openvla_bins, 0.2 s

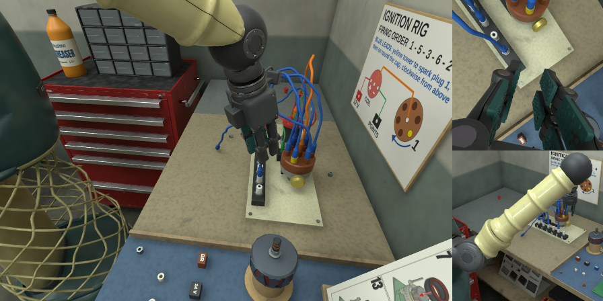R 77 -8 499, 27 66 70, 50 53 -68, 26. Base. Camera 520, -1 -79 -61

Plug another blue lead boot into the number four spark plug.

113 121 134 123 143 152 59 128 128 128
